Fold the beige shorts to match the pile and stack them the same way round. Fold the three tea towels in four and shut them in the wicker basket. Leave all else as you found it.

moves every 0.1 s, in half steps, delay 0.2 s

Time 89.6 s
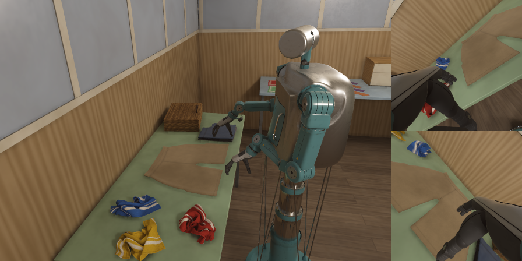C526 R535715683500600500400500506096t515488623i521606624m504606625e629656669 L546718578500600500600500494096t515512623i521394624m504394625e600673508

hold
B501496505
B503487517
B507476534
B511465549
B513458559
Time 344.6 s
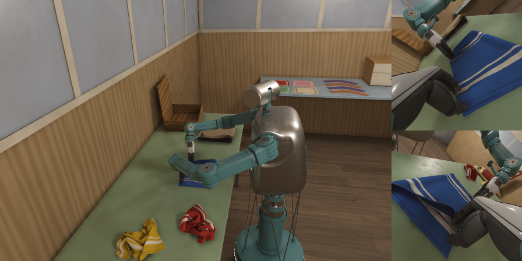C526 R481753665499600500494500400026t509518624i520560626m504558626e546705712 L467753615500600500494500400031t515476624i521431625m504431625e505693535

Ri501512500
Ri501512500
Ri500512500
hold
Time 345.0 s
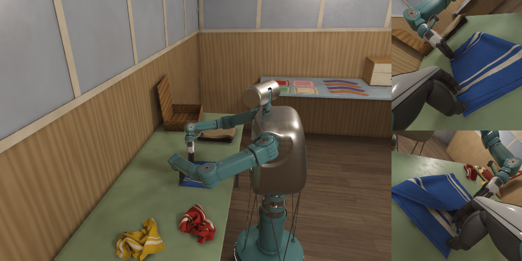C526 R481753665499600500494500400035t509515624i521571626m504557626e546705712 L467753615500600500494500400031t515476624i521431625m504431625e505693535

hold
hold
hold
L500504500
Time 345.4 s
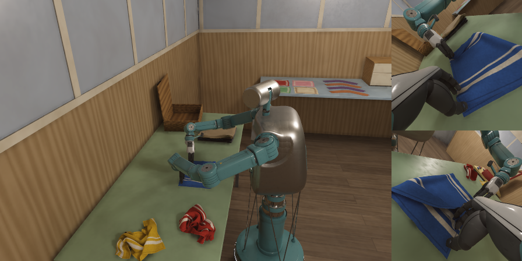C526 R481753665499600500494500400041t509514624i521583626m504557626e546705712 L467753615500600500494500400031t515476624i521431625m504431625e505693535

L500508500
L500510500
L500508500
hold
L500502500
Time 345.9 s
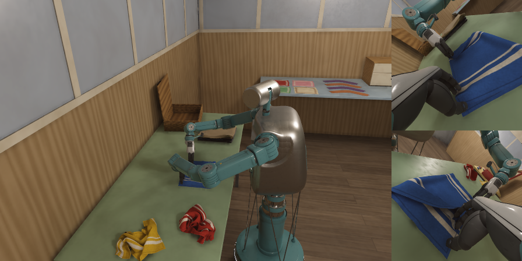C526 R481753665499600500494500400041t509514624i521583626m504557626e546705712 L467754615500600500494500400031t515476624i521431625m504431625e505694535

hold
hold
R500500504
R501500511
R502502517
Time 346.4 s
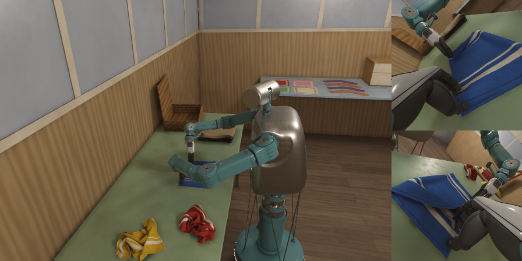C526 R481753665499600500494500400041t509514624i521583626m504557626e546705712 L467755615500600500494500400031t515476624i521431625m504431625e505694535

R501502521499500498500
R501500521
R501500521
R501502521
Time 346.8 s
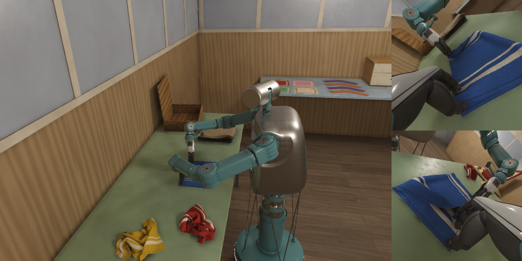C526 R482753669500600500494500400041t509514624i521583626m504557626e547705713 L467755615500600500494500400031t515476624i521431625m504431625e505694535

R501502521
R501500521
R502500523
R502500523
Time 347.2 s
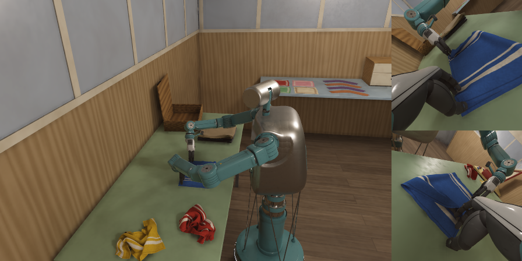C526 R482753673500600500494500400041t509514624i521583626m504557626e548705715 L467755615500600500494500400031t515476624i521431625m504431625e505694535

R501500521
R501500521
R504500522
R504502522
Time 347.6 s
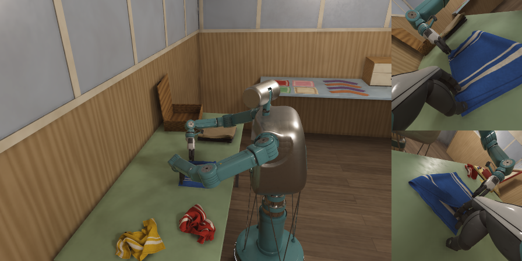C526 R482753678500600499494499400041t509514624i521583626m504557626e549704716 L467755615500600500494500400031t515476624i521431625m504431625e505694535

R504502522
R503500521
R503500521
R502500519
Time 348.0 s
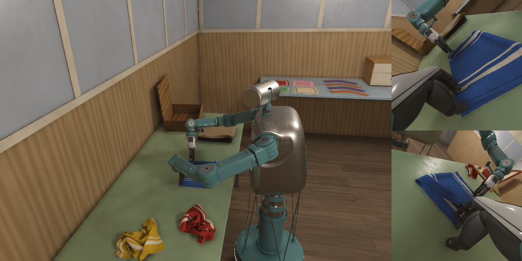C526 R483753683500600500494500400041t509514624i521583626m504557626e550704718 L467755615500600500494500400031t515476624i521431625m504431625e505694535

R502500513
R501500506
hold
hold
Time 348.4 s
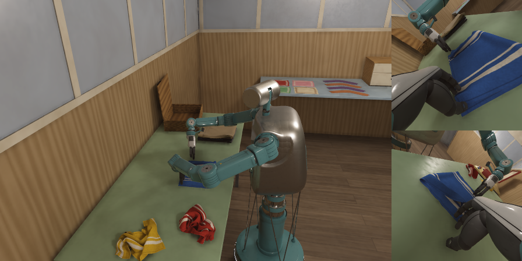C526 R484753686500600500494500400041t509514624i521583626m504557626e551703719 L467755615500600500494500400031t515476624i521431625m504431625e505694535

hold
R501490493t506507501i500496500m500494500e501492506
R501480488
R503468483t506507500i500496500
R504460476t502507500i500495500
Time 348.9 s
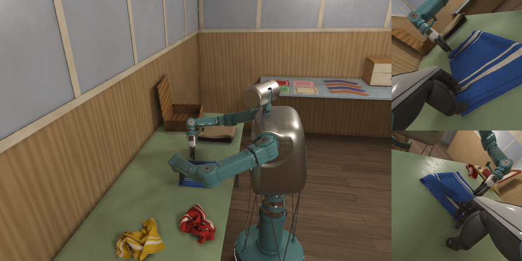C526 R484752686500600500494500400039t510515624i521583626m504556626e551703720 L467755615500600500494500400031t515476624i521431625m504431625e505695536

R501464466t501507500i500495500
R500474458500498500500i500494500
R499486452500496500500t500506500i500494500
R498492450500496500500t500506500i500493500
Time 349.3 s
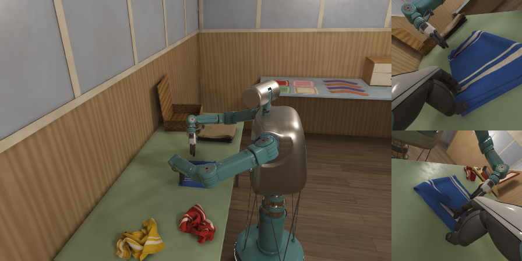C526 R484745681500600500494500400024t515524625i521577626m504551626e551701720 L467755615500600500494500400031t515476624i521431625m504431625e505694535

R497496448500496500500t500506500i500493500
R499496447500496500500t500506500i500493500
R499496447500496500500t500506500i500493500
R497498448500496500500t500506500i500493500 L500502500
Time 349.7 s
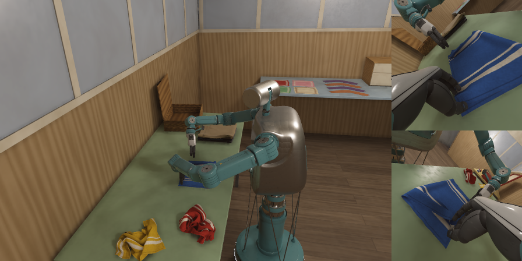C526 R484743670500600500497500400014t515531625i521569626m504551626e548701717 L467755615500600500494500400031t515476624i521431625m504431625e505695535

R498502450500496500500t500506500i500493500
R498510450500496500500t500506500i500493500
R497518453t500505500i500493500e487504477
R497528457t500504499i500492499
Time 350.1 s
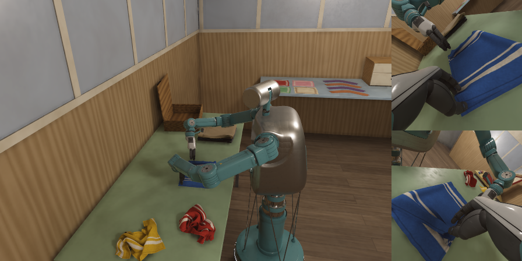C526 R484743659500600500500500400003t515538625i521561626m504551626e544702712 L467755615500600500494500400031t515476624i521431625m504431625e505695536

R499534465t500505498i500495498m500498499
R499540474t501515494i500490496m500495498
R499536489t502520491i499488494m501493496
R499528498t501511496i499493497m501497498
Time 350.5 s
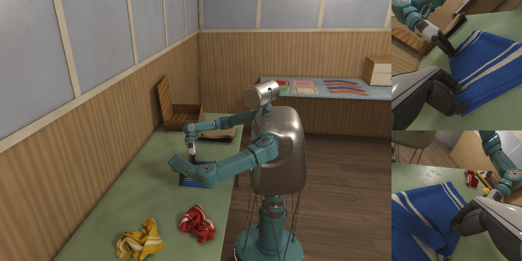C526 R483748650500600500501500400000t515542625i521553626m504551625e542704707 L467755615500600500494500400031t515476624i521431625m504431625e505695536

R499514503t500502500i500498500m501500500
Rt500501499i500499499m499500500
Ri500498499m499500500
R500500500i500498499
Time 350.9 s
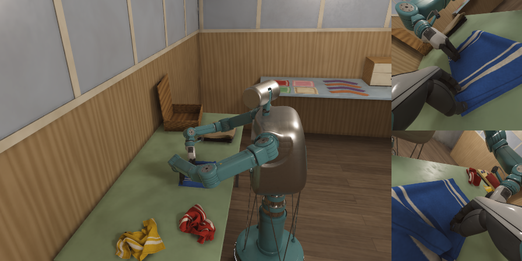C526 R483754649500600500501500400000t515545624i521554625m505550625e542707705 L467755615500600500494500400031t515476624i521431625m504431625e505695535

Rt500502499
R500500504
R498500510m501499500
R499502516
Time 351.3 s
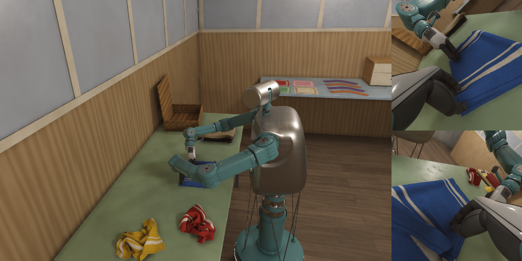C526 R483754649500600500501500400000t515544623i521554625m504550625e542707705 L467755615500600500494500400031t515476624i521431625m504431625e505695535

R499502521
R501502524
R501502524
R500502522t501509498i499494498m500496499
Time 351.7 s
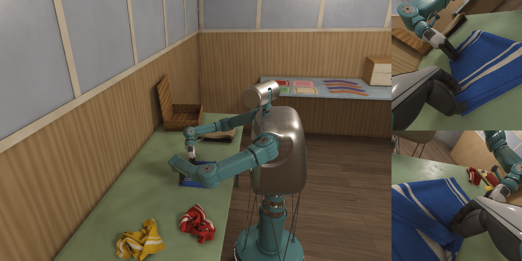C526 R483754652500600500501500400000t515544623i522554625m505550625e543706706 L467755615500600500494500400031t515476624i521431625m504431625e505695535

R500500522t503523490i498485493m500492496
R498500523t505534481i498477488m501488493
R498500523t505534479i498476487m501488492
R500500522t506533480m502489493
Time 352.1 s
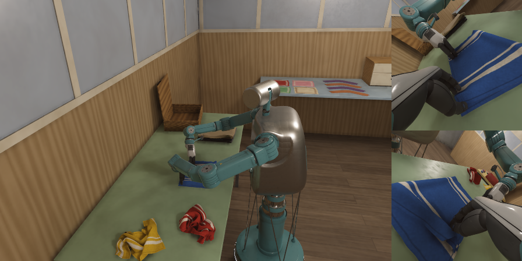C526 R483754657500600500501500400000t515546623i520553625m504548625e544706708 L467755615500600500494500400031t515476624i521431625m504431625e505695535

R500500522t506530482m502491495
R500500522
R500500522
R499500525m500491494
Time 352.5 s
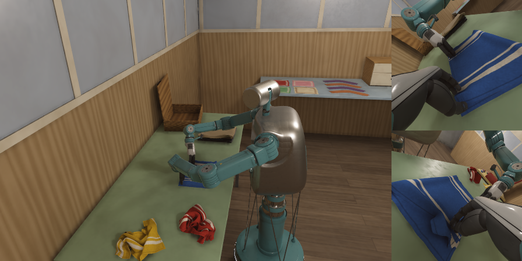C526 R482754662500600500501500400000t515549622i522553625m505546624e545706710 L467755615500600500494500400031t515476624i521431625m504431625e505695535

R499500525t504530482m499490494
R500500522
R500500522
R500500522
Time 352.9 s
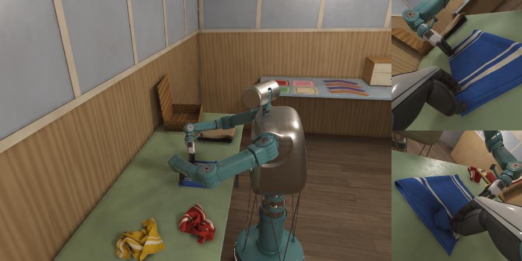C526 R482754667500600500501500400000t515550622i522553625m504546624e546705711 L467755615500600500494500400031t515476624i521431625m504431625e505695535

R498500523
R498500523
R500500522
R500500522
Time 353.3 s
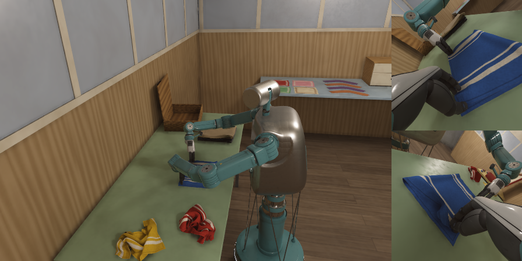C526 R482754672500600500501500400000t515550622i522553625m505546624e546705713 L467755615500600500494500400031t515476624i521431625m504431625e505695535

R500500522 Lt500499500
R500498522 Lt501494499i500503500m500501500
R499498525 Lt500501500i500499500m500499500
R499498525 Lt500501500i500499500m500500501
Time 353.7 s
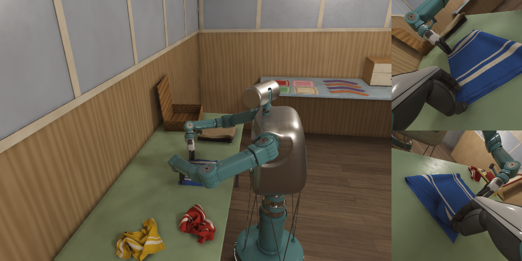C526 R482754677500600500501500400000t515550622i522553625m505546624e547704714 L467755615500600500494500400030t515476624i521431625m504431625e505695535

R500496522 Li500499500
R501494520
R501490520
R501488520
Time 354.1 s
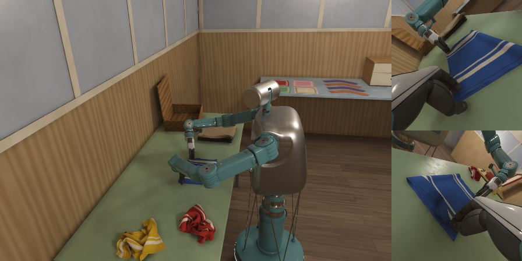C526 R482754682500600500501500400000t515550622i522553625m505546624e547703715 L467755615500600500494500400030t515476624i521431625m504430626e505695535

R500486518e500486509 Lm500500499
R500488513e500486509
R501492511
hold
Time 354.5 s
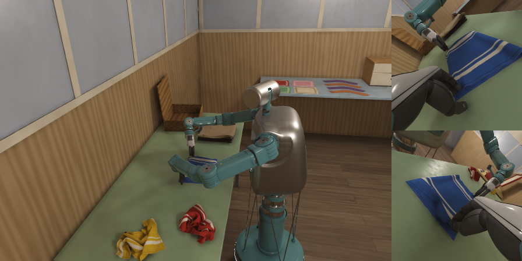C526 R482751686500600500501500400000t515550622i522553625m505546624e548701717 L467755615500600500494500400030t515476624i521431625m504431625e505695535

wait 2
R500500500t504528482i497477488m500492495
Rt503522487i498481491m499495496
Rt502515491i499486494m499497498
R500492500t501508495i500491497m499500500 L499490498
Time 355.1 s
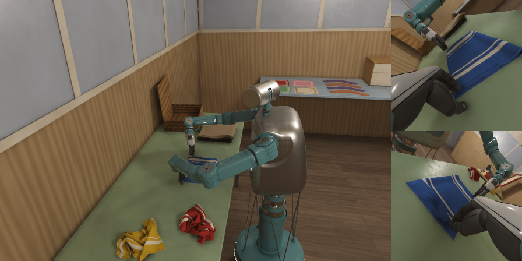C526 R482750687500600500501500400000t515550622i522553625m505546624e548700718 L467755615500600500494500400030t515476624i521431625m504431625e505695535

R501480502t501499499i502497499m500503502 L499474498
R499462503t499494501i499502501m500504502 L501454497e498472486
R499448503 L505436496e496462482
R497456499498502501500 L506444495501490502500
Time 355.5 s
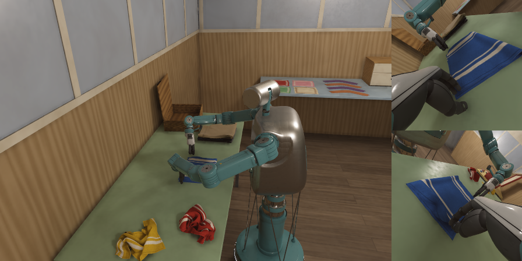C526 R482748687500600500501500400000t515549621i524553625m503547624e548700718 L466753614500600500494500400030t515476624i521431625m504431625e505694535

R496476495498508501500 L508468498501478502500
R493490495500510500500 L509488500503470501500
R492494493500512500500t499497500 L510492502503466501500
R491494491500512500500i499499499 L512490501503466501500
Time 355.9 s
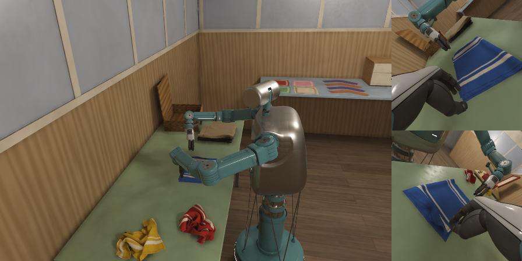C526 R481740687499600500498500400000t515546621i523555626m503548624e548697720 L468742614499600500502500400030t515476624i521431625m504430625e505687530

R494496492500512500500 L514490502503466501500
R493496490500512500500i499499500 L515492504503466501500
R491496491499510498500t499499501 L512492503503466501500
R490494489500510500500i500499500 L512492503503466501500
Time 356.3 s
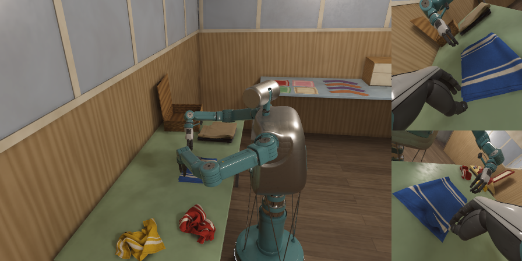C526 R480739685499600500490500401000t515545621i522554626m503550625e548697720 L470740614498600502527502404030t515476624i521431625m504430625e506685525

R490494489500512500500i500498499m500499500 L514492502503466501500e502494495
R493496490500512500500t499500500 L515492504503466501500
R491496491500512500500 L515492504500466500500
R491496491500512500500 L515492504502466499500
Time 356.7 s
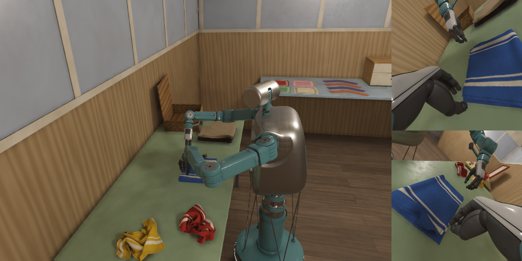C526 R478738683500600500482500402000t514544622i522554626m503550625e548697720 L473739615496600503550505413030t515476624i521431625m504430625e507684523

R490496489500512500500m501499500 L512490503503466501500
R492496488500510500500t499501501 L512492503503468501500
R493496490500510500500i499498500 L515494504501468502500
R491496491498512501500m500499499 L513494505501466502500
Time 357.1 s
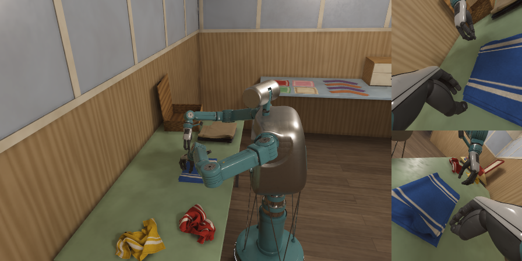C526 R476737681500600500474500403000t514544622i522553626m503549625e548697719 L476737615495600503567506426030t515476624i521431625m504430625e507686524

R491496491498512501500i499498499 L513494505503466501500
R490496489500512500500 L514494506503466501500
R491498486500512500500 L515496508503466501500e490506534
R492498488500510500500 L514498511504468500500e490506536
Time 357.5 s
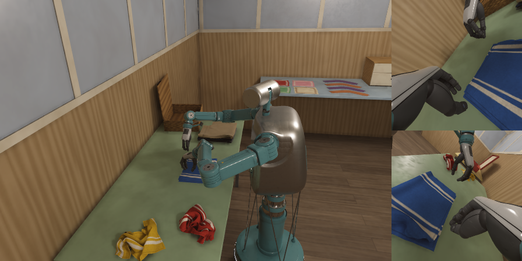C526 R474736679500600499465499406000t514544623i522553626m504550626e548697719 L479735616493600503585508448030t515476624i521431625m504430625e506688528

R492500488500510500500 L512500512506468499500
R491500486500510500500 L512500512506468499500
R491502486500510500500i500497499 L513502514506468499500
R491502486500510500500 L514504515506468499500
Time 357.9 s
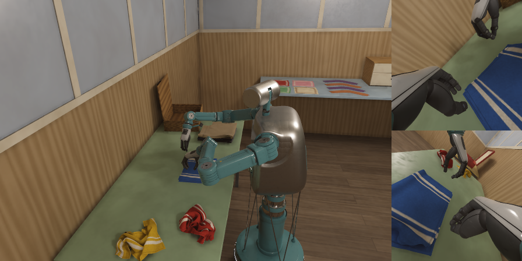C526 R472736676500600499457499410000t514545623i522554625m503550626e547697719 L482735618492600505595509470030t515476624i521431625m504430625e504690535

R491502486499510498500t499500499 L514504515506466499500
R491502486499510498500 L513504514508466498500
R489502487498510501500 L513504514508468498500e500514542
R490502485498510501500 L514504515506468499500e501512544
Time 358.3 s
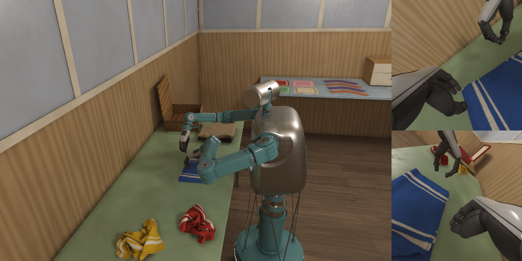C526 R471736673501600499451500413000t514545623i522553625m503550626e546698717 L484735622491599508599510495030t515476624i521431625m504430625e503694544

R491504486499510498500 L512504516506468499500e503516547
R491504486499510498500t499501500 L512504516506468499500e504512545
R491504486500510500500 L512504516506468499500e503504543
R491502486500510500500 L515504517508468498500e497484544
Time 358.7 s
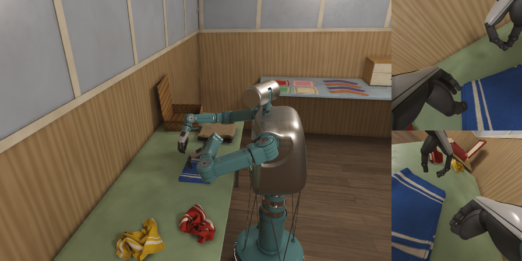C526 R469736670501600498445499416000t514544622i522553625m503550625e545698716 L487736624490599511598508516030t515476624i521431625m504430625e504698553

R491502486500510500500 L515504517508468498500e489462543
R489502487500510500500 L512504516506468499500e489452543
R490502485500510500500 L512502516506466499500e495454545
R492502484499510498500 L514502515508466498500e498462543
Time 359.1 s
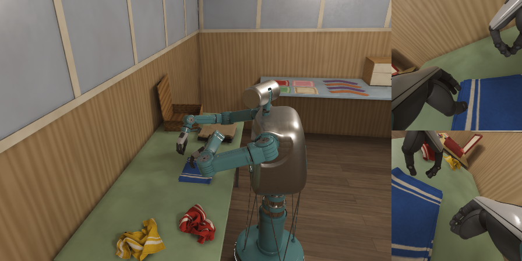C526 R467737667502600498438500421000t514544622i522553625m503550625e544699714 L490737629487598514590506542030t515476624i521431625m504430625e503695562

R491502486499510498500 L514504515508468498500e501470539
R490502489500508500500 L511504513506472499500e505480533
R494502492500506500500 L510502511504478500500e506486526
R497502495500504500500 L507500505504486498500e503492516
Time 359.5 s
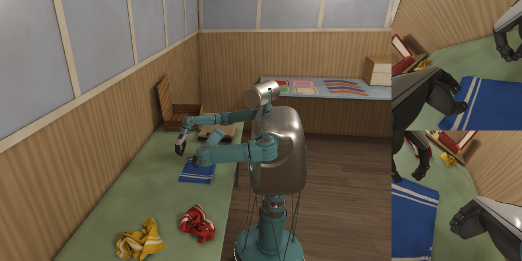C526 R465738664503600498433500426000t514544622i522553625m503550625e543699712 L493738632484597516577502563030t515476624i521431625m504430625e502687571

R499502498
hold
L500500500
hold
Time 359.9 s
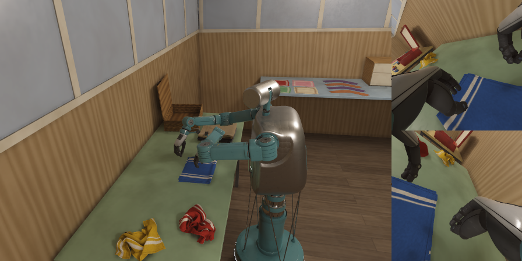C526 R464738663502600497430500428000t514544622i522553625m503550625e542699711 L494738633483597516570500572030t515476624i521431625m504430625e503685575

Rt499498501i500501501
Rt498487503i500515504m501493491
Rt496464504i498529504m502487473
Rt496454501i495543499m503491458
Rt500457498i495536496m501500460
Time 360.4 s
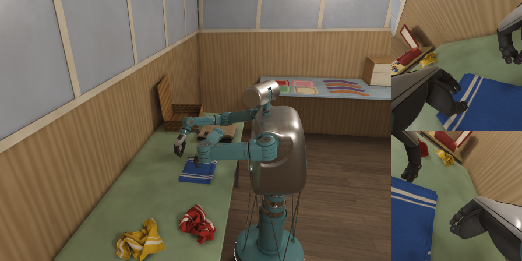C526 R464738663502600498430500428000t514539624i522561628m504546621e542699712 L494738633483597517570500572030t515476624i521431625m504430625e503685575

Rt503472496i495524495m500505477
Rt503484497i497512496
Rt502493498m500502497
Rt501497499
